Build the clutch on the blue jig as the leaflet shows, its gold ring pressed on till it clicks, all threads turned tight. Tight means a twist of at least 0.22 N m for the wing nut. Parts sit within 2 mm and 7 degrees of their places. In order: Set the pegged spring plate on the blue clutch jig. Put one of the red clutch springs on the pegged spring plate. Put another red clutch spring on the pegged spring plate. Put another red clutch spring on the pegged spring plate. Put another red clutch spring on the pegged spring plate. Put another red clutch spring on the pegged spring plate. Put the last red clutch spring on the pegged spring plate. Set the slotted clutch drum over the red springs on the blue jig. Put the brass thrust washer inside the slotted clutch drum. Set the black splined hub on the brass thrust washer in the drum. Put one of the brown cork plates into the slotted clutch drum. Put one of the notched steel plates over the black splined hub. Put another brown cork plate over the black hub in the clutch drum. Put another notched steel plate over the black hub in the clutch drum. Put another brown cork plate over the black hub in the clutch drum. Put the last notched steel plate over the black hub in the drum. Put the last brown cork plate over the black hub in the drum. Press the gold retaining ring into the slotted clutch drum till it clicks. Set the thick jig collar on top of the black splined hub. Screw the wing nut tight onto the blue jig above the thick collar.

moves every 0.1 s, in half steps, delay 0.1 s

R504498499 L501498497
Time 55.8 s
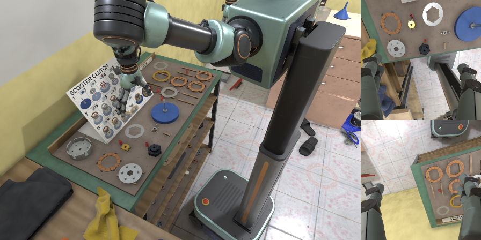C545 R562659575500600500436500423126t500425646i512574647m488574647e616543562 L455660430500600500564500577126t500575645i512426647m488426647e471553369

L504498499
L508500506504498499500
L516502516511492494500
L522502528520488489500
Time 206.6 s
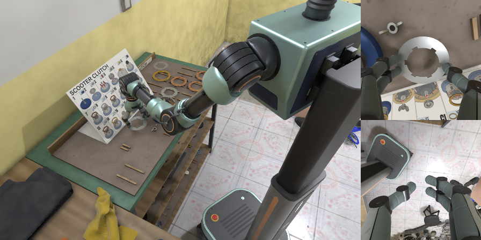C545 R612698497500600501529499596016t500483646i512516647m488516647e668663445 L447716465501600501423501437073t500547645i512457647m488458647e498657404

L545452539500480500500
L548456540500480500500
L552462542500478500500
L554466543500478500500
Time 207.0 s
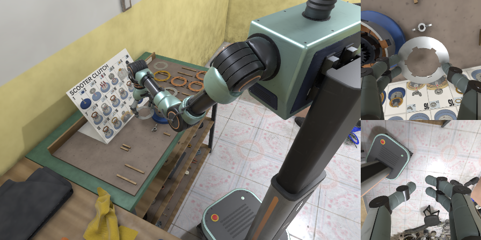C545 R612698498500600501529499596016t500483646i512516647m488516647e668663445 L457707474500600501433501426073t500547645i512457647m488458647e504658410

L553472544500480500500
L550478540500480500500
L548486537499480498500
L544494535499482498500
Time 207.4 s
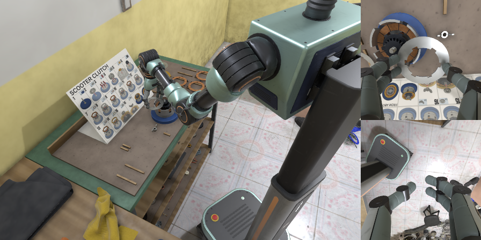C545 R612698498500600501529499596016t500483646i512516647m488516647e668663445 L467702482500600501444501417073t500547645i512457647m488458647e510658417

L538500530500486500500
L536500526503488500500
L525502519502492499500
L517502510500494500500
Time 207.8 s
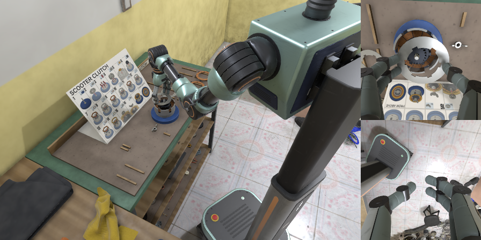C545 R612698498500600501529499596016t500483646i512516647m488516647e668663445 L476702490500600501455501411073t500547645i512457647m488458647e518656423

L508500504
hold
hold
hold
hold
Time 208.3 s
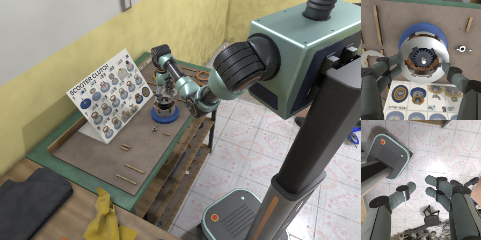C545 R612698498500600501529499596016t500483646i512516647m488516647e668663445 L478702491500600500457501410073t500547645i512457647m488458647e518656424

L499498496
hold
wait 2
L499500498
L499506498
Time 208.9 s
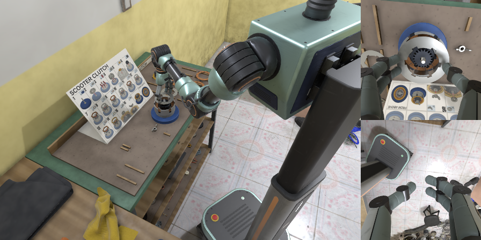C545 R612698498500600501529499596016t500483646i512516647m488516647e668663445 L477702491500600500457501410073t500547645i512457647m488458647e518656423

L499520498
L499534496
L499534496
L500524497
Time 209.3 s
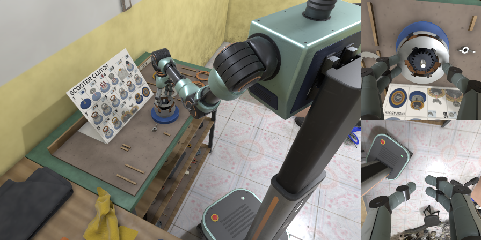C545 R612698498500600501529499596016t500483646i512516647m488516647e668663445 L477709491500600500457500410073t500547645i512457647m488458647e518657423

L502514499
L502506499
Lt500491500i500506500m500506500
L500496497t500497500i500501500m500499500
